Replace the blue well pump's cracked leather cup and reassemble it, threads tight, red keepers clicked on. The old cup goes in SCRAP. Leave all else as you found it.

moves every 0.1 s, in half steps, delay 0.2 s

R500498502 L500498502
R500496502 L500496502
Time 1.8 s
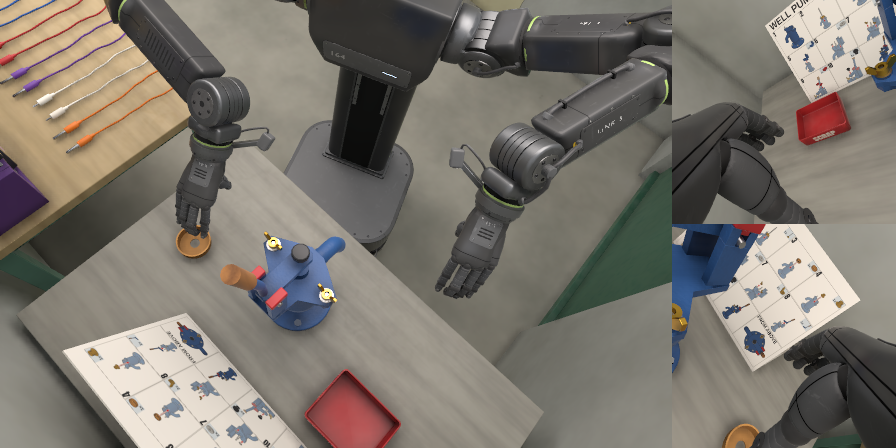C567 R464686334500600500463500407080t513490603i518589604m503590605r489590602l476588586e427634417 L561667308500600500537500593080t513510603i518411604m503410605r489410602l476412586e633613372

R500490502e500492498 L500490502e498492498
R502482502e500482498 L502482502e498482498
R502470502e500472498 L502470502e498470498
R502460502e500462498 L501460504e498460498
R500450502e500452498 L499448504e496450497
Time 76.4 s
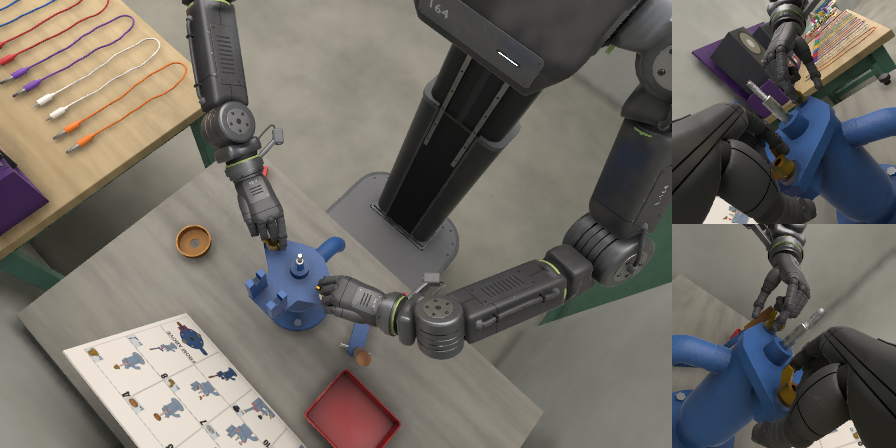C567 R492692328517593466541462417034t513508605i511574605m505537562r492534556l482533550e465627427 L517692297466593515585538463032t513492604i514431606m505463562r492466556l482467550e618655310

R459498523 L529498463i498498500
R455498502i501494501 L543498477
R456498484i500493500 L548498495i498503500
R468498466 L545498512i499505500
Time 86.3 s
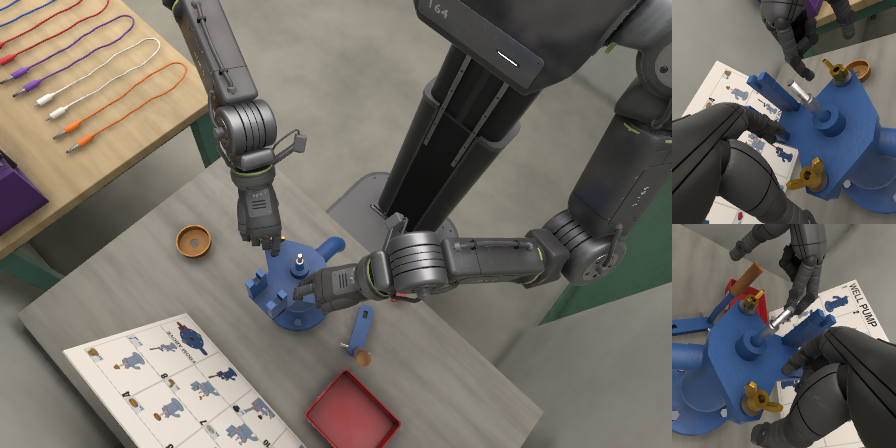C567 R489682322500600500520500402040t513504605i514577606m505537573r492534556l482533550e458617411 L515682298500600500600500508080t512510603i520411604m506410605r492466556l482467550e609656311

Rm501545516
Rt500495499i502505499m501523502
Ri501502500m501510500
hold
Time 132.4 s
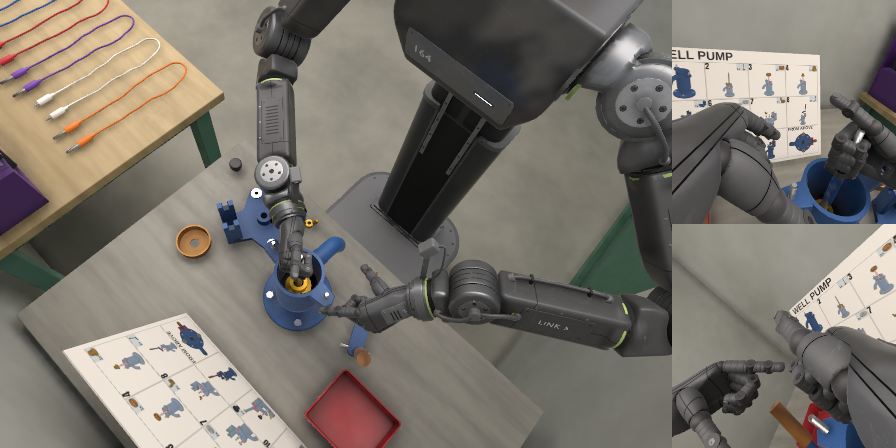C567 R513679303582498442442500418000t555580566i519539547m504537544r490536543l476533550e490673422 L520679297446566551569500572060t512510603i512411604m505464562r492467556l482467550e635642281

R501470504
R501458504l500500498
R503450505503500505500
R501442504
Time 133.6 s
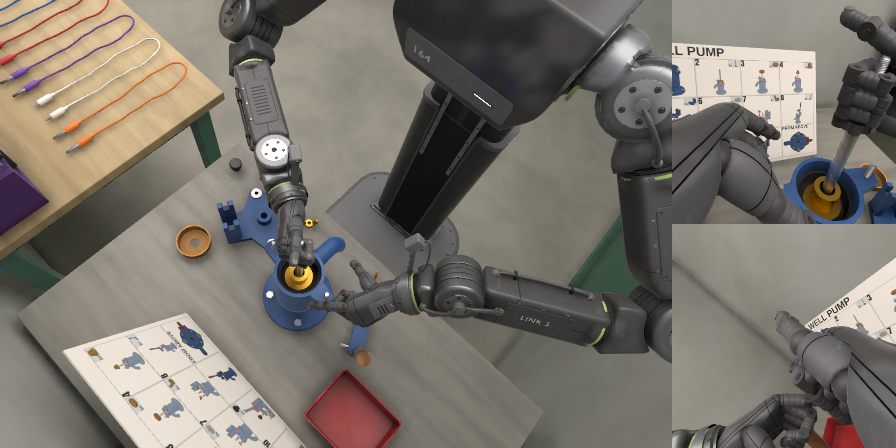C567 R513660303581497442442500419000t554580566i519539547m504537543r490536542l476533548e475661420 L514683302446566552569500572060t512510603i512411604m505464562r492467556l482467550e628649283

R501472504 L441534544
R501482504 L453526536
L466518528
hold
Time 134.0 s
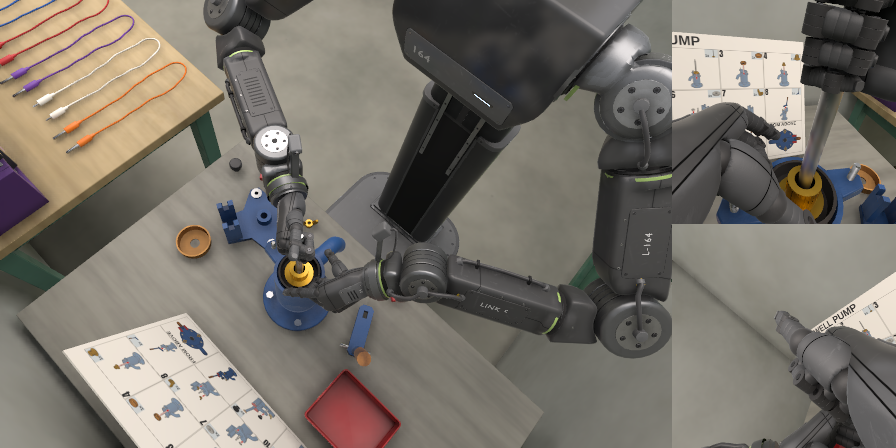C567 R513656303581497442442500419000t554580566i519539547m504537543r490536542l476533548e471657419 L504689308446566552569500572060t512510603i512411604m505464562r492467556l482467550e618658286

hold
hold
hold
L512508459
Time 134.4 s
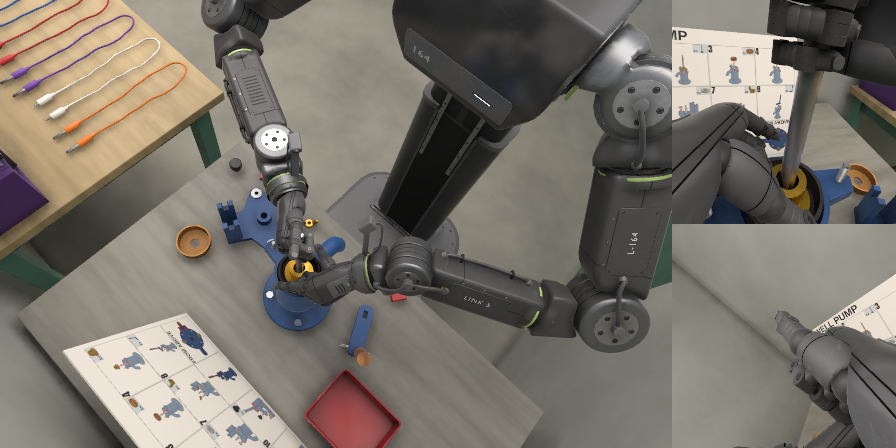C567 R513655303581497442442499419000t554580566i519539547m504537543r490536542l476533548e470657419 L502690310446566551569500572060t512510603i512411604m505464562r492467556l482467550e615660288

L515518419
L494518391
L458510395
L419500434
L400496482
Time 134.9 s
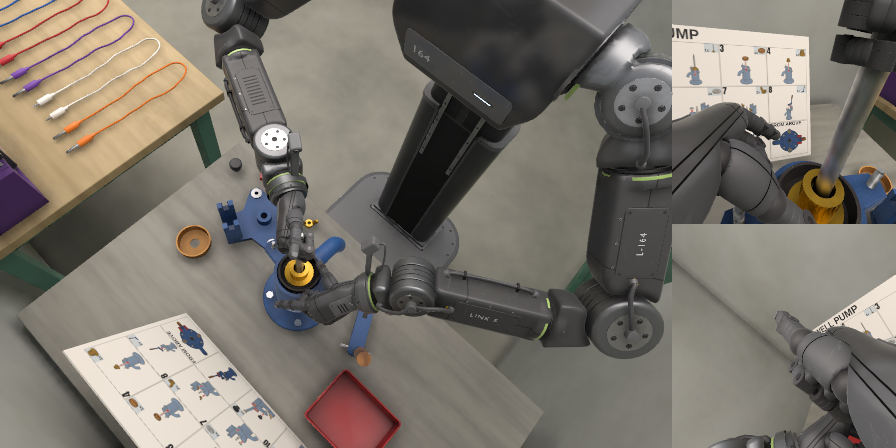C567 R513655303581497442442499419000t554580566i519539547m504537543r490536542l476533548e470657419 L502693298446566552569500572060t512510603i512411604m505464562r492467556l482467550e615654283

L436494527e433512508
L487496550e483520515
L523496541
L533498520
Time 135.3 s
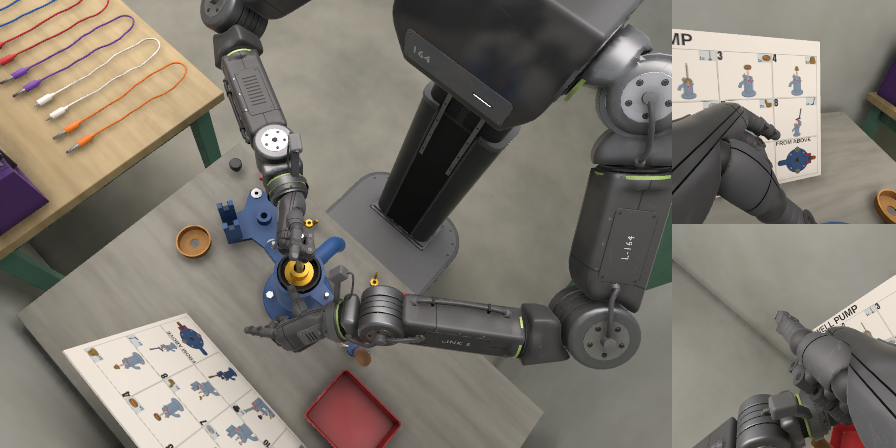C567 R512655303581497442442499419000t554580566i519539547m504537543r490536542l476533548e470656419 L489693294446566552569500572060t512510603i512411604m505464562r492467556l482467550e604654282

L530498505
L528500505t499506498
L526498511t498509497
L525500517t498512496
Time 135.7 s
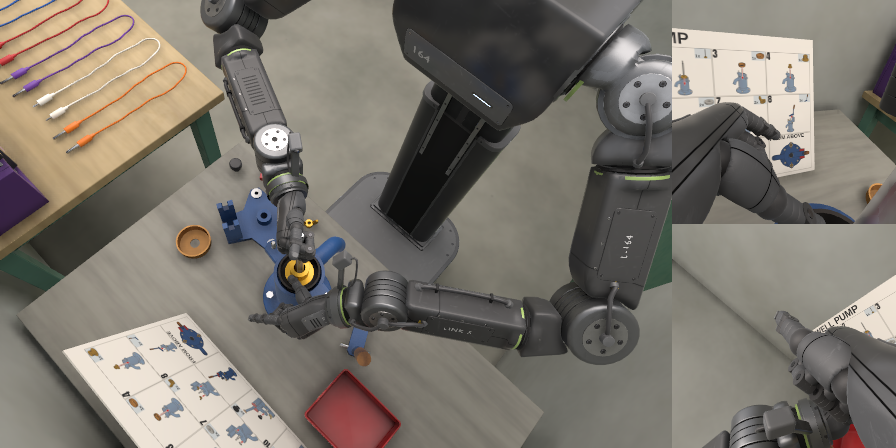C567 R513655303581497442442499419000t554580566i519539547m504537543r490536542l476533548e470657419 L493692296446566551569500573053t514503605i512411604m505464562r492467556l482467550e608655283

L520500522t497516495
R501498506 L515500529t498520494
L508500534t499524493
L501502539t500528492
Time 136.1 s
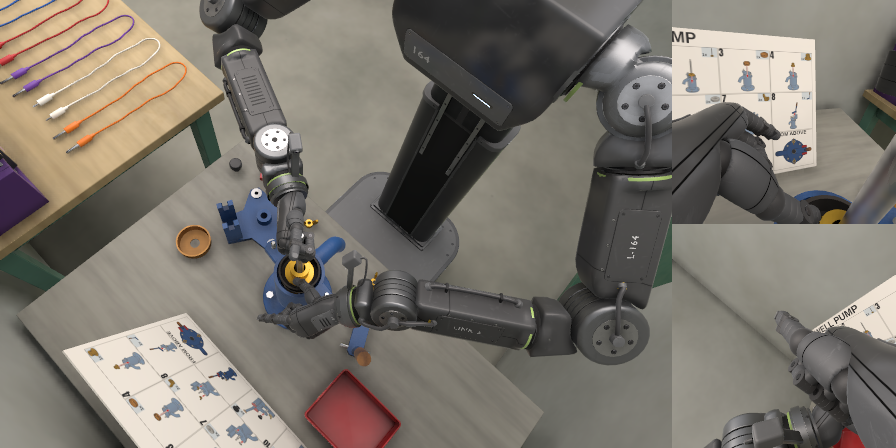C567 R513655303581497442442500419000t554580566i519539547m504537543r490536542l476533548e470656419 L496692297445566551569500573045t512495605i512411604m505464562r492467556l482467550e611656283

Rl500500498 L493502539t502531491
Rr499502497 L490502543500500498500t504534490
L508502556t508537489
L531502565t516539488
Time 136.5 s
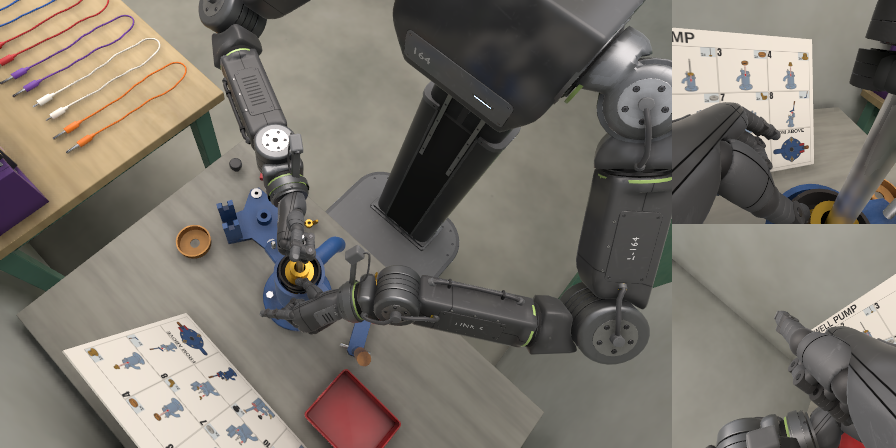C567 R513655303581498442442500419000t554580566i519539547m504537543r490536542l476532548e469656419 L496692299446567551569501572041t503492605i512411604m505464562r492467556l482467550e611657284

Rr500502497 L548504529t522543487
L545500476t527536487
L511498417t505502499e507450461
L466498400t496486507
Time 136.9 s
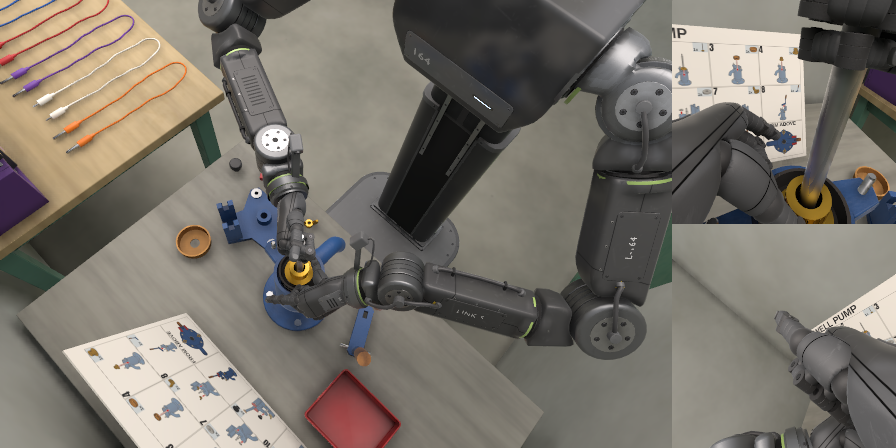C567 R513655304581498442442499419000t554580566i519539546m504537543r489536542l476532548e470656420 L501692305447567551569500572075t515526596i512411604m505464562r492467556l482467550e615658286

L421498433t494483509
Rl500500498 L402496480t496487506
L436496527t498493503
L487496548
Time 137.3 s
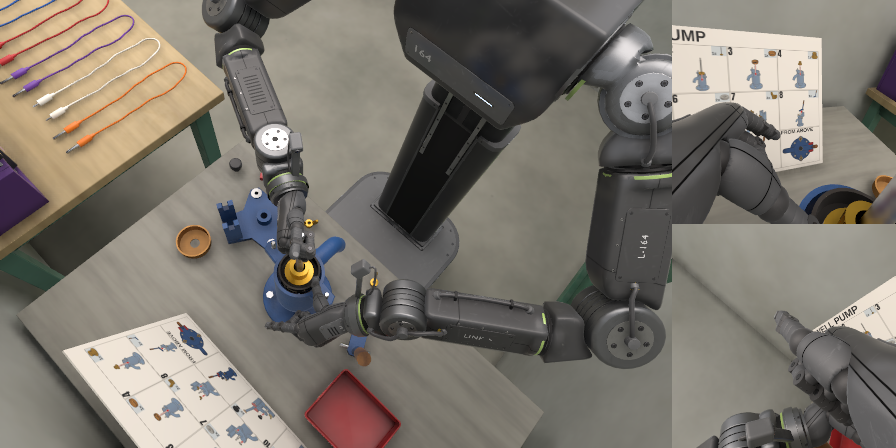C567 R513655303581497442442499419000t554580566i519539546m504537543r489536541l476532547e470656419 L495693292446567552569499572065t514515602i512411604m505464562r492467556l482467550e607652281

L523496541
L533498520
L530498505
L526500503t499506498
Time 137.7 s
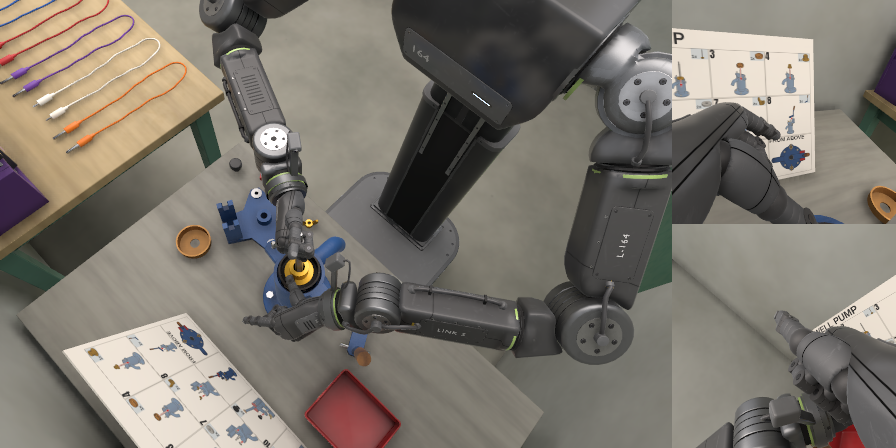C567 R513655304581497442442499419000t554580566i519539546m504537543r489536541l476532547e470656419 L491692297446567551569500573056t513507604i512411604m505464562r492467556l482467550e606656283

L519500506t498509497
Lt498512496
Lt498515496
Lt498517495
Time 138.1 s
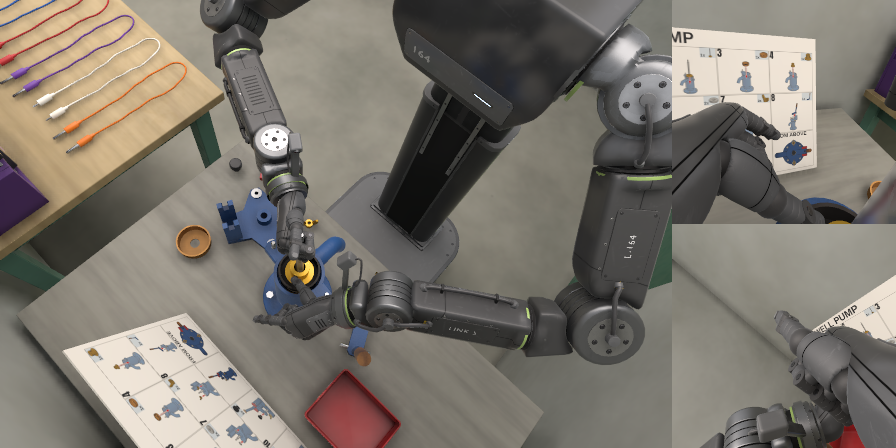C567 R513655303581497442442499419000t554580566i519539546m504537543r489536541l476532547e470656419 L495692296446567551568500573051t514501606i512411604m505464562r492467556l482467550e609655283

Lt498518494
Lt498519493
L506500513t498520492
L513500519t500521492
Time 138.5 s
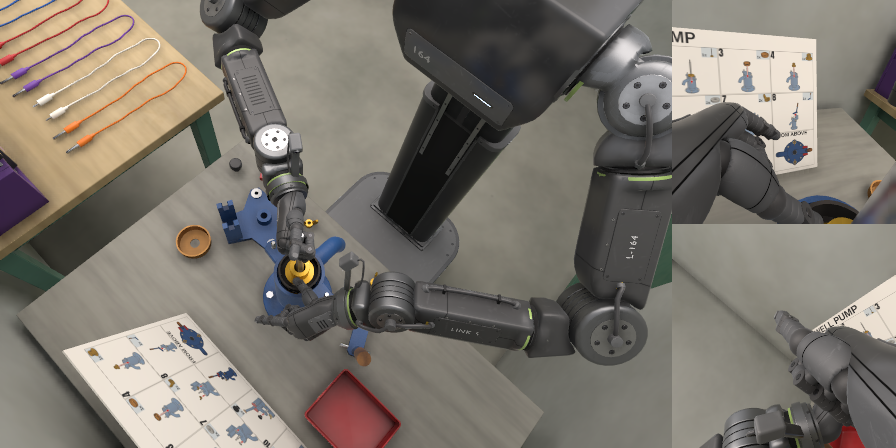C567 R513655303581497442442499419000t554580566i519539546m504537543r489536541l476532547e470656419 L495692296446567551568500573052t512503605i512411604m505464562r492467556l482467550e609655283

L514500525t504519492
L512498525
L507500526t504501500
L502500525t501490505
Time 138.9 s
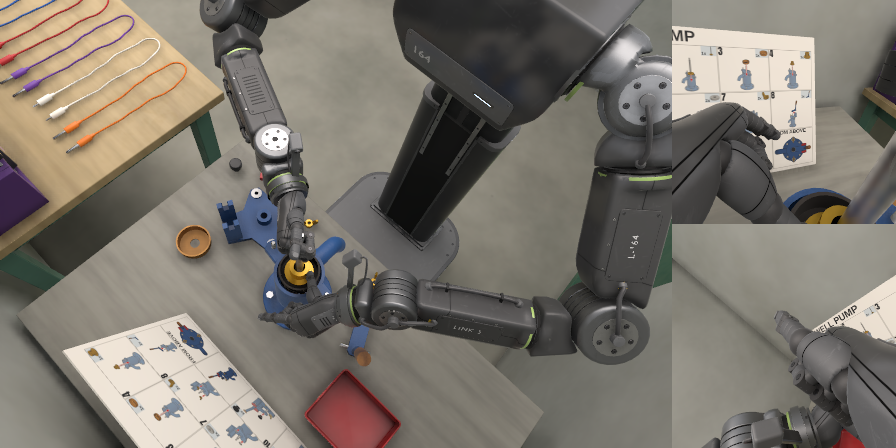C567 R513655304581498442442499419000t554580566i519539546m504537543r489536541l476532547e470656419 L496692298446567551569500572073t511524597i512411604m505464562r492467556l482467550e611656284

L496498524t500487506
L490498523t499488505
L497498528t501487506e493508507
L516500544t503486506e510514512
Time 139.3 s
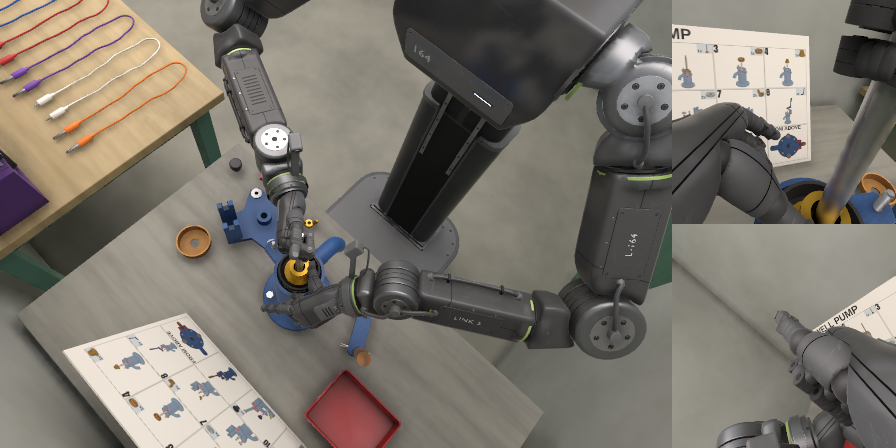C567 R513655303581498442442499419000t554580566i519539546m504537543r489536541l476532547e470656419 L497692302446567551569500572070t511520599i512411604m505464562r492467556l482467550e611658285

L536500527t504485506
L549498478t504488504
L531498429t502497501
L491496403t500504499
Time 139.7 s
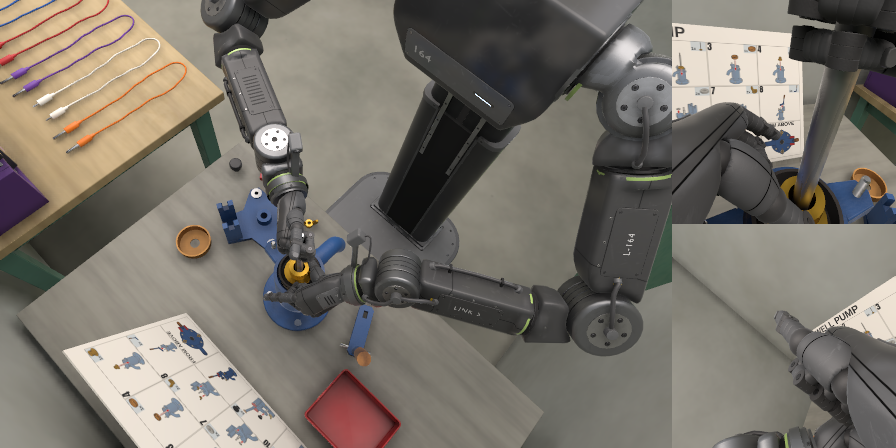C567 R513655303582497442442499418000t554580566i519539546m504537543r489536541l476532547e470656419 L499692306446567551569500573057t513507604i512411604m505464562r492467556l482467550e614658286

L444498418t499506498
L404496458e403484484
L414496504
L462496542
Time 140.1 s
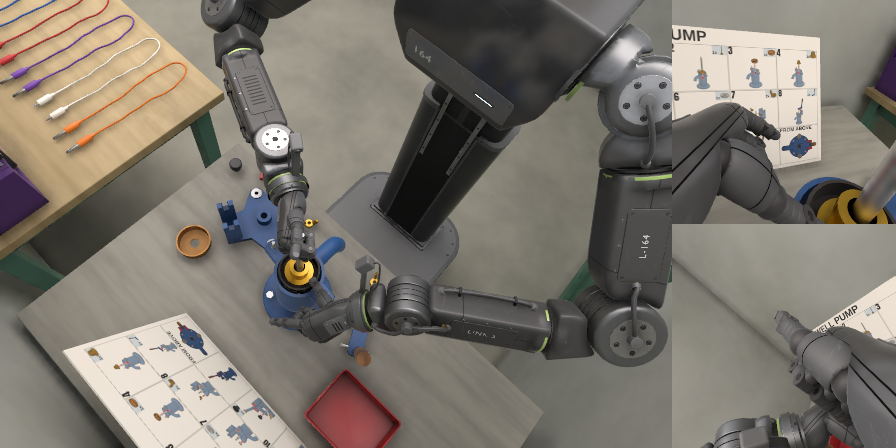C567 R513655303581498442442499419000t554580566i519539546m504537543r489536541l476532547e470656419 L497692292446567552569499572058t513509604i512411604m505464562r492467556l482467550e609652281

L510496547
L531496530
L530498512
L526500505
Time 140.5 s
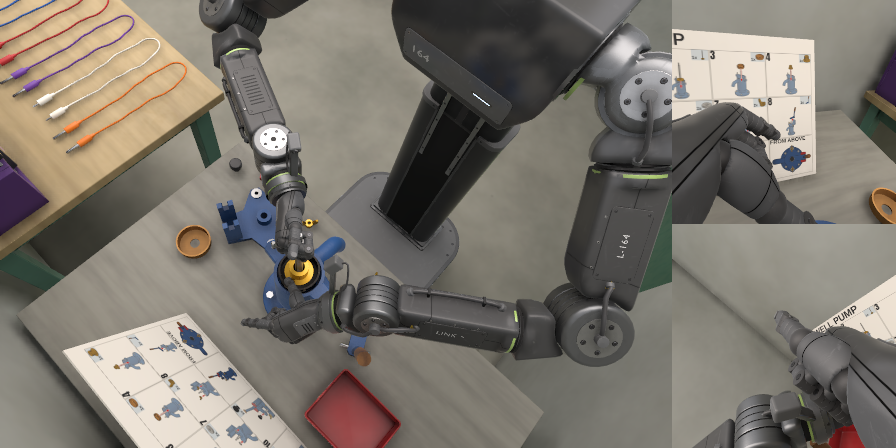C567 R512655304581497442442499419000t554580566i519539546m504537543r489536541l476532547e470656419 L491692297446567551569500573059t513509603i512411604m505464562r492467556l482467550e606655283

L525500507t498508498
L524498513t498510497
L523498518t498513496
L520498526t498517495
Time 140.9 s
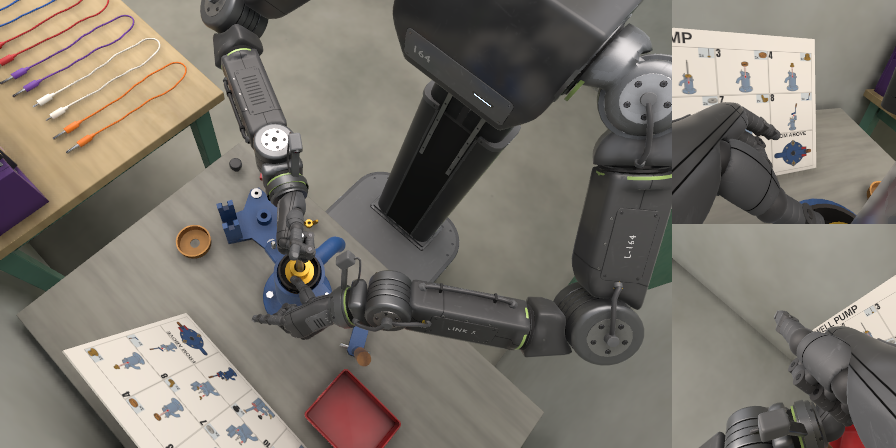C567 R513655303581497442442499419000t554580566i519539546m504537543r489536541l476532547e470656419 L494692297446567551569500573050t513500606i512411604m505464562r492467556l482467550e609655283

L513500531t499521494
L504502535t500526492
L497502538t502529491
L489502539t506532490
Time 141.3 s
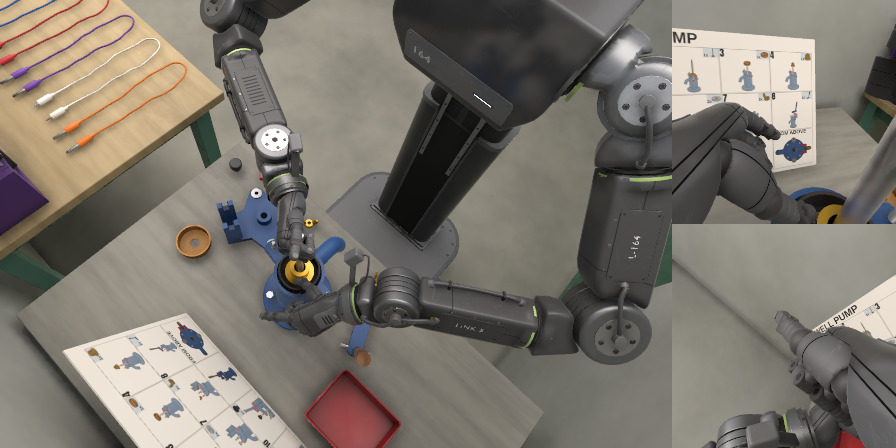C567 R513655303581498442442499419000t554580566i519539546m504537543r489536541l476532547e470656419 L497692298446567551568500573043t509493606i512411604m505464562r492467556l482467550e611656284

L495502548
L515498552t509508496
Rl500500498 L540498526t504494504
L553498475t501488507e548474482
